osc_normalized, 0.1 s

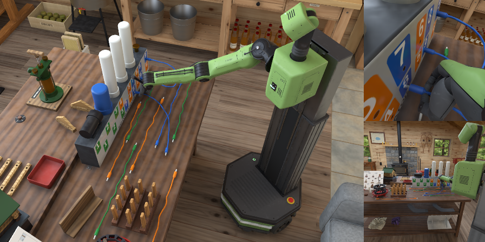R 522 -610 830, 42 -10 -90, -71 -65 -26, 0, tips 18 37 105, 19 54 108, 7 45 62, -10 44 55. Base. Camera 1094 764 2345, -34 -55 -76, -85 52 0

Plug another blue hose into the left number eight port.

[0.000, 0.000, 0.000, 0.000, 0.000, 0.000, 0.99, 0.000, 0.000, 0.000, 0.000, 0.000, 0.000, 0.000, 0.000, 0.000, 0.000, 0.000, 0.000, 0.000, 0.000, 0.000]
